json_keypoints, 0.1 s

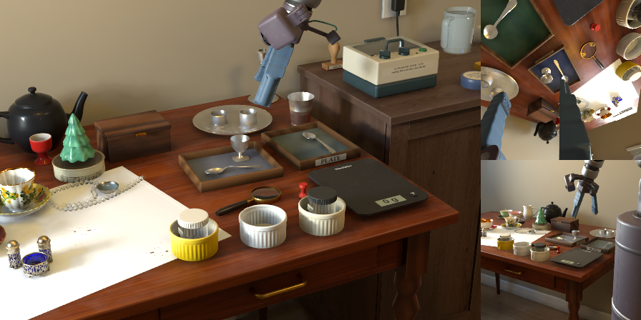R 771 82 916, 30 23 -92, -36 93 11, 116. Camera 258 1607 1515, 32 -85 -42, -94 -34 -3
{"arm": {"points": [734.9, 54.6, 1026.8, 795.8, 19.1, 908.3, 747.1, 145.2, 923.6]}}

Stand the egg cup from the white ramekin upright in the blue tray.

{"arm": {"points": [734.6, 53.9, 1029.4, 793.8, 17.8, 910.2, 745.0, 143.8, 925.3]}}
